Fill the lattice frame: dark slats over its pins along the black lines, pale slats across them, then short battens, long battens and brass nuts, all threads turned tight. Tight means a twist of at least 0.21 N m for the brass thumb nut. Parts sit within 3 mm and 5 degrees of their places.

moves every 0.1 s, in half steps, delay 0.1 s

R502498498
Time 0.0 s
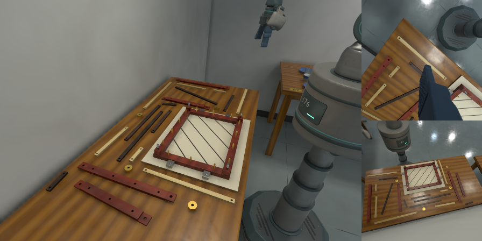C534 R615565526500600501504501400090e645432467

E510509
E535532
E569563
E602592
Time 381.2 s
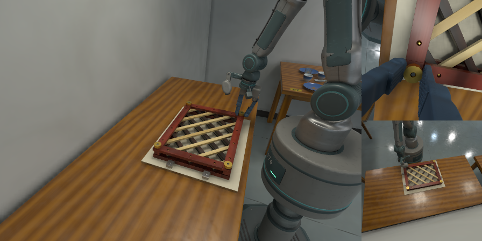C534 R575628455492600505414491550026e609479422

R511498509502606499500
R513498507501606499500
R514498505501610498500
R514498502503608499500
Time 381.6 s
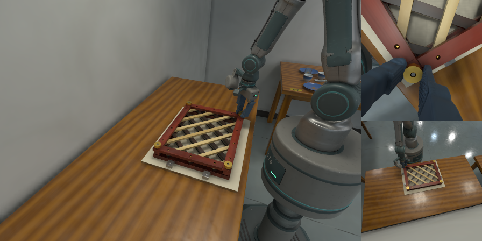C534 R577628457499600509480491598026e608479421

R514498501502590500500
R510498498502566500500
R506498499502538500500
R504498499
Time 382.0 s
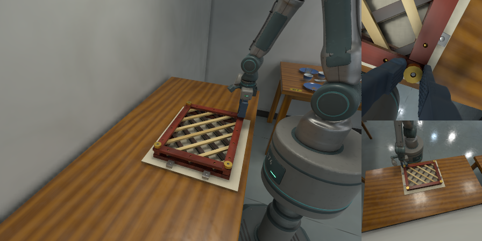C534 R579628457503600509527491596026e607479421

hold
hold
R503498503502498499515
R504498505502496499500
R500498508502478499500
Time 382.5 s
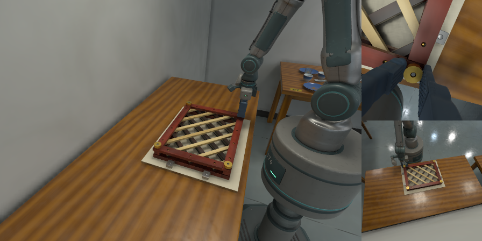C534 R579628458503600509530491595030e607479422

R497498505500454500500
R490496502500424500500
R486496498500402500500
R484496494500392500500
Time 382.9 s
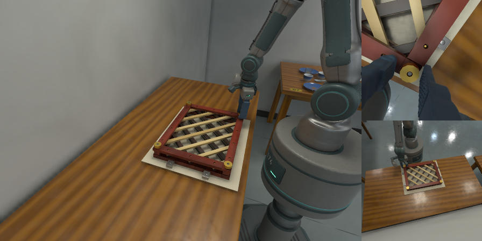C534 R578628459501600509501491600041e608479422

R485498491500390502500
R487498488499392502500
R491498487499392502500
R494498483500390500500
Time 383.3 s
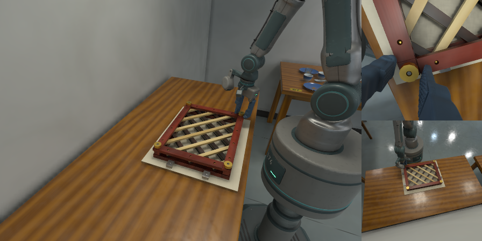C534 R574628457494600507427491567041e608479422

R494498482501388502500
R497498479501386502500
R501498479498386500500
R505498480498386500500
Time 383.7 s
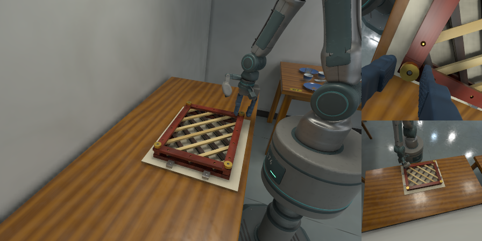C534 R573628454490600501401491497041e608479422

R509498481498386500500
R513498483499388502500
R514498485500388500500
R516498488500386500500
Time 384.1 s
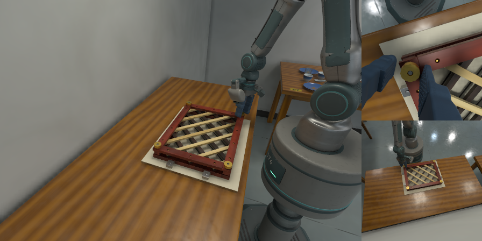C534 R575628451493600494432490428041e608480423

R518496491500386500500
R522498494500386500500
R520498497500388500500
R516498501500404500500
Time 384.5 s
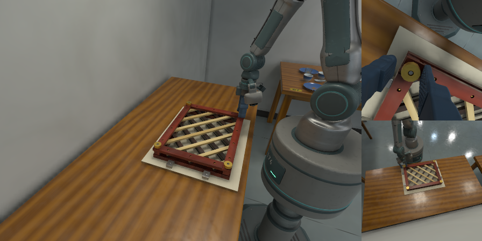C534 R578628449500600491504491400041e608480423

R511498506500428500500
R507498504500458500500
hold
hold
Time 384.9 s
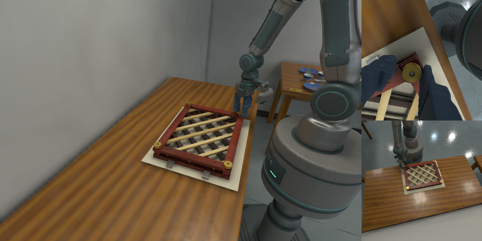C534 R580628450504600492546491412041e607480423

hold
R502498501500500500476
R499498502500504500500
R497498501500522500500
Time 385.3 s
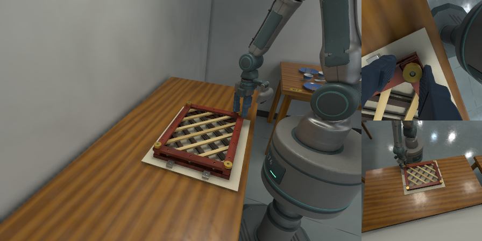C534 R580628451504600491546490411035e607480424

R495498497500544500500
R492498498502572501500
R490498498502596501500
R487498501502608500500
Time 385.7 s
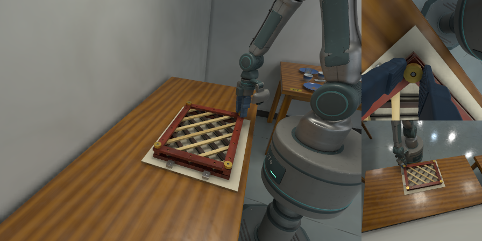C534 R579628450501600491512491401026e607480424

R488498503500610500500
R489498506500608500500
R490498508500608500500
R492498509502608499500
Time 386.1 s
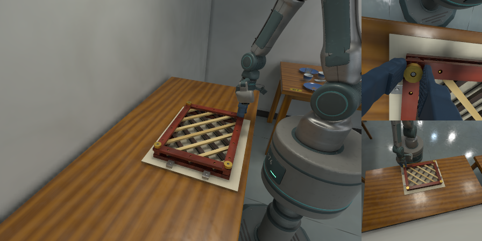C534 R576628451493600493433490426026e608480423

R494498511502610499500
R496498512502610501500
R498498512502608501500
R500498513502608501500
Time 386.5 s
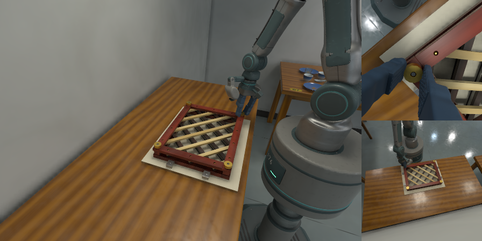C534 R575628454491600500401491493026e609479422

R503498512502608500500
R505498512502608500500
R507498510500606500500
R509498509500604500500
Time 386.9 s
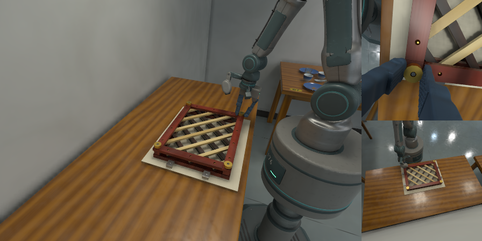C534 R575628456493600506422491562026e608479422

R510498507500604500500
R512498505503608500500
R515498503503610499500
R513498499502596501500
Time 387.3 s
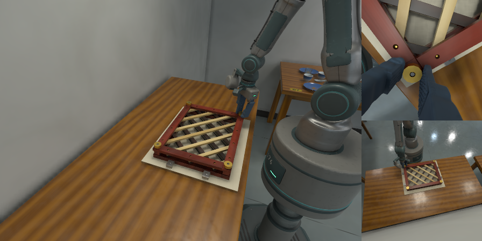C534 R577628458498600509473491596029e608479421

R513498499502574500500
R508498498502544500500
hold
hold
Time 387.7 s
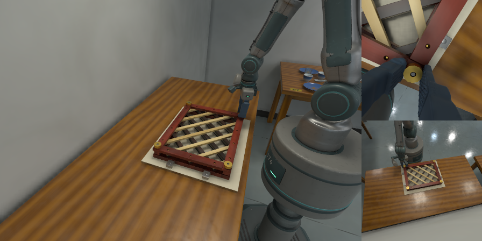C534 R579628457502600509516490598026e607479421

R502498500500502500500
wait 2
R502498502500502500513
hold
R503498504
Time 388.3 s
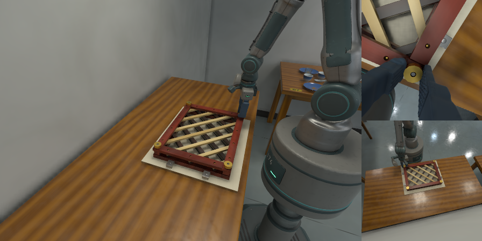C534 R579628458502600509516491598034e607479421

R503498504
R502490500
R502482498
R502462498
